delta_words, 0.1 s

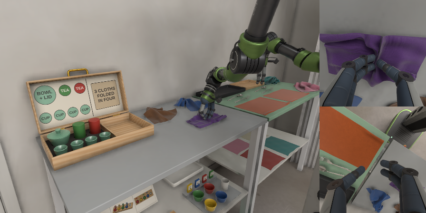R 582 248 1175, 1 100 0, -29 0 -96, 34, tips 0 -26 146, 12 25 146, -12 25 147. L 257 423 1047, 2 100 1, -82 3 -57, 0, tips 0 16 145, 12 -2 146, -12 0 146. Base. Camera 1290, 0 32 95, 100 1 0

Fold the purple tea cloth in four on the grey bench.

R right 0t500500500i500500500m500500500 L down 3 tipaway 0 close 1t500477490i500515491m500516491 B500500500
